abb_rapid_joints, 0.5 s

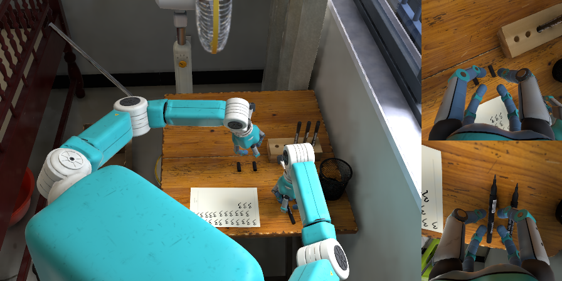R joints 63 7 -36 64 40 -103 126, 536 -53 687, 0 0 -100, 18 -98 0, 30, tips 0 -21 123, 21 0 123, 0 22 123, -22 0 123. L joints 71 35 -57 86 55 -83 -145, 594 128 759, 37 -5 -93, 83 -42 36, 30, tips 0 22 123, 21 0 123, 0 -21 123, -21 0 123. Torso joints 296. Base. Camera -204 -346 1773, 53 43 -73, 62 -78 0
T_ROB_R: MoveAbsJ [62.6,7.4,-35.8,63.9,40.2,-103.1,126.5], vmax, fine, tool0;
T_ROB_R: g_MoveTo 29.5;
T_ROB_R: Set_thumb [0.0,-21.3,122.7];
T_ROB_R: Set_index [21.3,0.0,122.9];
T_ROB_R: Set_middle [0.0,21.6,122.6];
T_ROB_R: Set_ring [-21.8,0.0,123.0];
T_ROB_L: MoveAbsJ [70.7,35.3,-56.6,86.4,54.6,-83.0,-145.4], vmax, fine, tool0;
T_ROB_L: g_MoveTo 29.8;
T_ROB_L: Set_thumb [0.0,21.8,123.3];
T_ROB_L: Set_index [21.5,0.0,123.2];
T_ROB_L: Set_middle [0.0,-21.3,123.0];
T_ROB_L: Set_ring [-21.4,0.0,123.1];
Set_torso [296.0];
Set_base [0.0,0.0,0.0];

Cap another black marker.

T_ROB_R: MoveAbsJ [62.9,7.5,-35.6,61.9,40.2,-101.8,125.1], vmax, fine, tool0;
T_ROB_R: g_MoveTo 29.7;
T_ROB_R: Set_index [21.6,0.0,123.0];
T_ROB_R: Set_middle [0.0,21.7,122.7];
T_ROB_R: Set_ring [-22.5,0.0,122.7];
T_ROB_L: MoveAbsJ [72.8,30.4,-52.7,70.5,68.0,-96.6,-136.2], vmax, fine, tool0;
T_ROB_L: g_MoveTo 30.0;
T_ROB_L: Set_thumb [0.0,21.3,123.6];
T_ROB_L: Set_index [22.1,0.0,123.3];
T_ROB_L: Set_middle [0.0,-21.6,123.1];
T_ROB_L: Set_ring [-21.7,0.0,123.2];
